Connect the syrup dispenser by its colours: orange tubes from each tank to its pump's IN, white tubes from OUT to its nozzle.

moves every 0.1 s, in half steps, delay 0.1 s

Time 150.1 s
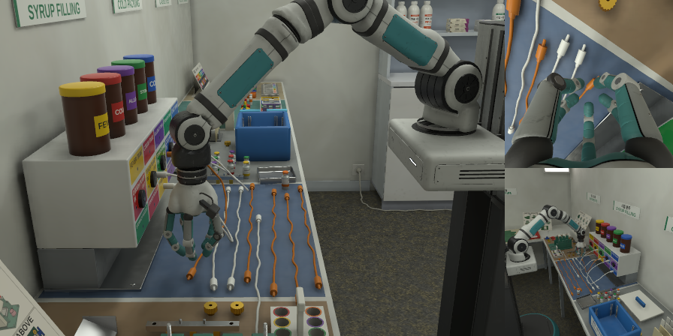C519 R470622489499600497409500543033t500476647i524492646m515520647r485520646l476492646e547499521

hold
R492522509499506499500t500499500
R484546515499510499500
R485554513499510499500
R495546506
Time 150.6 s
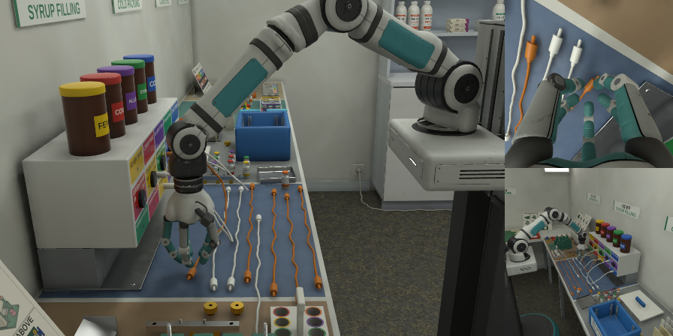C519 R467630491500600496412502548033t500475647i524492647m514520647r486520647l476493647e543505522

R500534503
R501522501
R501512501
R504510504t500502500m499498500r501499500l502500500
R503504503t500502499i498500499m498498499r502498499l503500499
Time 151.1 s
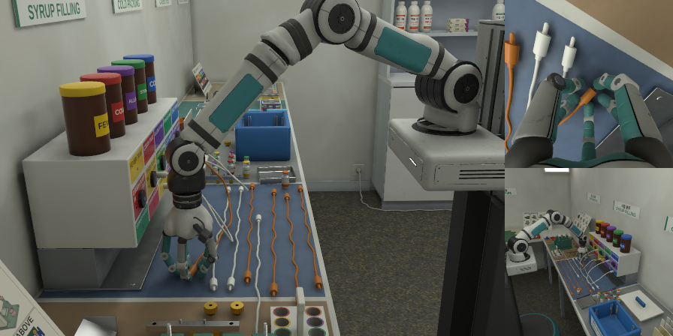C519 R466636491500600496412502548033t500475647i524492647m514520647r486520646l476493647e541509521

R503502500t500503499i496501499m497496498r502497499l504501499
Rr502497499
R503500497497500500500i497501499l503501499
R503496500483500503500i498501499
R503490506469500507500
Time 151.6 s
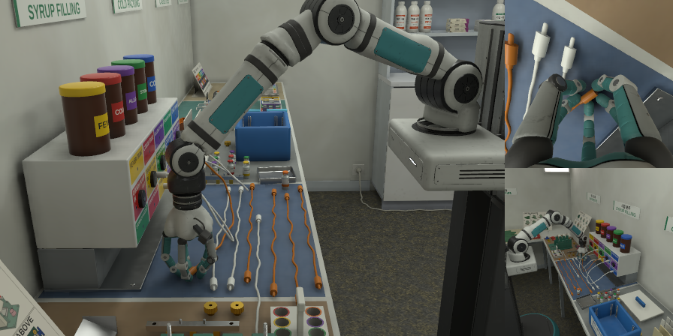C519 R466636490499600492412503548026t500479646i520493645m512517645r488517645l480493646e541508522

R503488511463500507500t500501500
R503486511461500507500
R505488510461500507500m499499500
R502488510462500509500i499500500m499499500r500498500
R502490510462500506500
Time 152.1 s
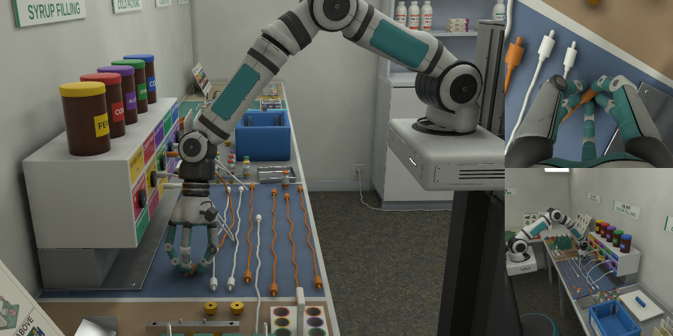C519 R467633492492591458412513545024t500479646i519494645m511515645r489517646l481493645e541503533

R503490511462500506500t500501500m500499500r501498499l502502500
R503492511461500507500m500499500
R503494511462500509500t500499501i502500502m502502502r498500501l499501502
R503494511462500509500l498501501
R503494511461500507500t500500501i501500501m500501501r497501501l500501501
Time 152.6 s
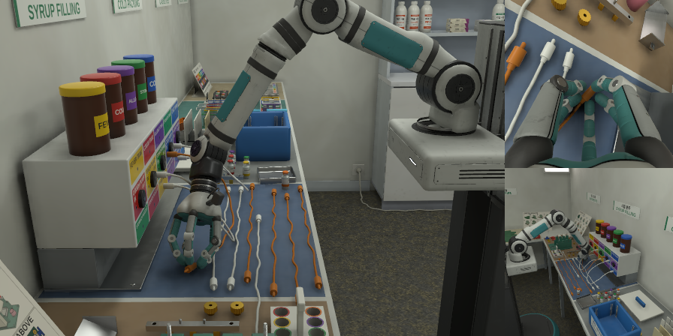C519 R467631493487570430411522539025t500479646i520494647m512516646r488518647l480493647e538506542

R503496514461500507500i499500500m499499500r500499500l502501499
R503496514462500509500t500503499i496501498m497497498r503496498l505502498
R505496513462500509500i495501498m497496498l505502498
R503498511463500507500r503496498l505502498
R503498508478500504500t500501499
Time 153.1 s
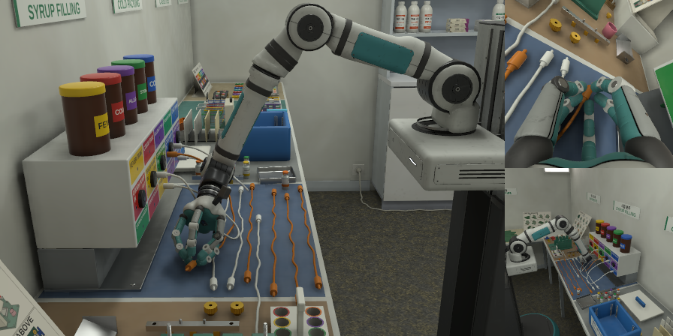C519 R467630496483541410409528530019t500482646i517494645m509513645r490516646l484494646e532517551

R502498504490500502500l502502499
hold
hold
hold
R501496501t500506498i492503496m495493496r505491495l509504495
Rt500508496i489504494m494491494r507489493l512505493
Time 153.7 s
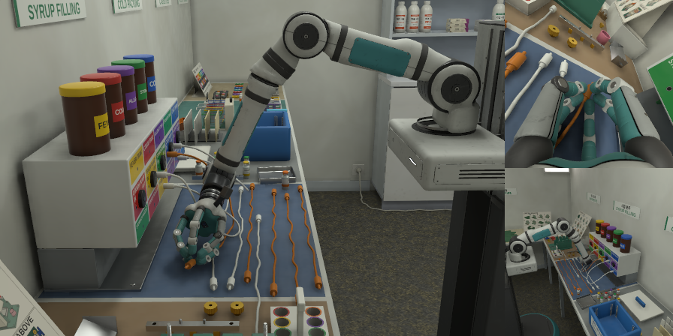C519 R467630496482537409409528529018t500482645i516495645m509512645r490515645l485494646e532519552

R503496500t500508496i490504494m494491494r507488493l512506493
R503496500t500503499i496502498m498497498r503492496l506506496
R501494501t500496502i505499503m503504503r497499501l497503501
R503490503
R503484503m503503502l498503500
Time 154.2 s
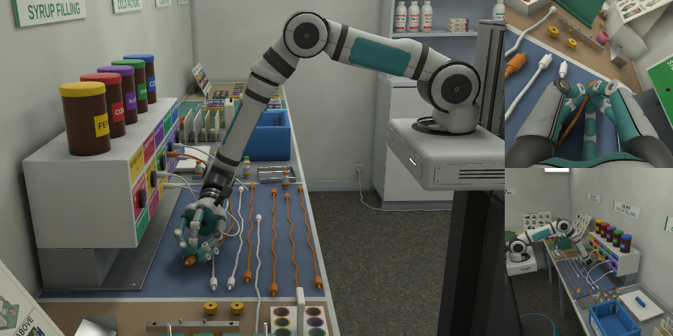C519 R467629496482537409409528529012t500485644i512496643m506509643r493514645l487493645e532518551

R501476501t500507495i490504493m494491493r506488492l512506492
R501468501t500512493i484505489m490486489r510484488l518508488
R501468501t500511494
R501478501t500506497i492503495m495492494r505489493l511507492
Rm495492495r504490495l511507493
